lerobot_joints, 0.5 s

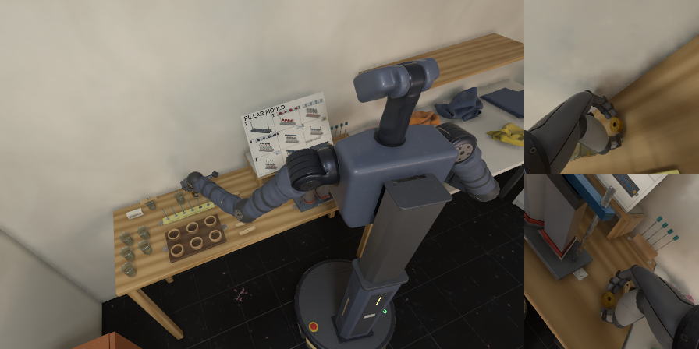R joints -9 43 -20 114 37 -50 -2, 403 -232 19, 0 0 -100, 85 52 0, 36, tips 15 21 125, 23 72 125, 7 73 125, -10 40 66, -21 39 60. L joints 15 35 27 57 29 -48 -24, 493 672 20, -1 16 -99, -94 -34 -4, 37, tips 15 -21 124, 23 -73 125, 6 -73 125, -10 -40 66, -22 -39 59. Torso joints 792. Base. Camera -491 405 1097, 69 -6 -72, -17 -98 -8
{"right_j1.pos": -9.2, "right_j2.pos": 42.8, "right_j3.pos": -19.6, "right_j4.pos": 113.9, "right_j5.pos": 36.6, "right_j6.pos": -50.4, "right_j7.pos": -1.9, "right_grip.pos": 38, "right_thumb_x.pos": 15.3, "right_thumb_y.pos": 21.1, "right_thumb_z.pos": 124.7, "right_index_x.pos": 23.3, "right_index_y.pos": 72.3, "right_index_z.pos": 125.2, "right_middle_x.pos": 6.5, "right_middle_y.pos": 72.6, "right_middle_z.pos": 125.2, "right_ring_x.pos": -9.9, "right_ring_y.pos": 40.1, "right_ring_z.pos": 66.1, "right_little_x.pos": -21.5, "right_little_y.pos": 39.1, "right_little_z.pos": 59.8, "left_j1.pos": 14.9, "left_j2.pos": 34.8, "left_j3.pos": 26.7, "left_j4.pos": 56.8, "left_j5.pos": 28.5, "left_j6.pos": -48.2, "left_j7.pos": -23.8, "left_grip.pos": 38, "left_thumb_x.pos": 15.0, "left_thumb_y.pos": -21.0, "left_thumb_z.pos": 124.2, "left_index_x.pos": 23.4, "left_index_y.pos": -72.6, "left_index_z.pos": 125.5, "left_middle_x.pos": 6.2, "left_middle_y.pos": -73.0, "left_middle_z.pos": 125.1, "left_ring_x.pos": -9.8, "left_ring_y.pos": -40.0, "left_ring_z.pos": 65.6, "left_little_x.pos": -21.6, "left_little_y.pos": -38.9, "left_little_z.pos": 59.2, "t1.pos": 792.1, "forward.pos": 0.0, "left.pos": 0.0, "turn_left.pos": 0.0}

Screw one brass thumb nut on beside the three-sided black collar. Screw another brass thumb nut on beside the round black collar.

{"right_j1.pos": -9.3, "right_j2.pos": 42.3, "right_j3.pos": -19.7, "right_j4.pos": 113.2, "right_j5.pos": 36.1, "right_j6.pos": -49.9, "right_j7.pos": -2.0, "right_grip.pos": 37, "right_thumb_x.pos": 15.4, "right_thumb_y.pos": 23.5, "right_thumb_z.pos": 124.7, "right_index_x.pos": 23.4, "right_index_y.pos": 70.8, "right_index_z.pos": 125.1, "right_middle_x.pos": 6.5, "right_middle_y.pos": 70.6, "right_middle_z.pos": 125.2, "right_ring_x.pos": -9.9, "right_ring_y.pos": 40.1, "right_ring_z.pos": 66.1, "right_little_x.pos": -21.2, "right_little_y.pos": 39.1, "right_little_z.pos": 59.9, "left_j1.pos": 15.2, "left_j2.pos": 34.9, "left_j3.pos": 26.4, "left_j4.pos": 55.3, "left_j5.pos": 29.6, "left_j6.pos": -47.0, "left_j7.pos": -25.3, "left_grip.pos": 37, "left_thumb_x.pos": 15.0, "left_thumb_y.pos": -22.9, "left_thumb_z.pos": 124.2, "left_index_x.pos": 23.4, "left_index_y.pos": -70.6, "left_index_z.pos": 125.5, "left_middle_x.pos": 6.3, "left_middle_y.pos": -71.0, "left_middle_z.pos": 125.1, "left_ring_x.pos": -9.9, "left_ring_y.pos": -40.0, "left_ring_z.pos": 65.7, "left_little_x.pos": -21.4, "left_little_y.pos": -38.8, "left_little_z.pos": 59.2, "t1.pos": 792.0, "forward.pos": -0.1, "left.pos": 0.0, "turn_left.pos": 0.0}
